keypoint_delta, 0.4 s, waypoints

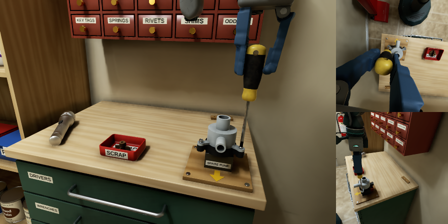R 143 50 388, -1 100 -6, -91 1 42, 31. Camera 284, 1 34 94, 100 -3 0

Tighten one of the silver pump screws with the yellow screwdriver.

R505501503465501509528501494
